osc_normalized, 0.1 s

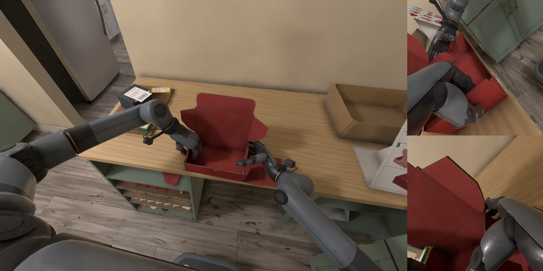R 527 -46 868, 12 98 -14, 97 -15 -20, 96, tips 17 -24 116, 30 117 116, 6 118 118, -19 118 115. L 483 149 841, 3 1 -100, 2 100 1, 5, tips 17 -37 122, 25 -58 124, 6 -58 123, -14 -42 56. Base. Head 12 50. Camera 126 16 1408, 63 13 -77, 21 -98 0

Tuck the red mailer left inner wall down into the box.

[0.000, 0.000, 0.000, 0.000, 0.000, 0.000, -1.00, 0.000, 0.000, 0.000, 0.000, 0.000, 0.000, 0.000, 0.000, 0.000, 0.000, 0.000, 0.000, 0.000, -0.002, 0.008, 0.000, 0.000, 0.000, 0.53, -0.003, 0.032, 0.002, 0.004, -0.019, 0.002, 0.000, -0.019, 0.002, 0.000, 0.000, 0.012, 0.000, 0.000, 0.000, 0.000, 0.000]
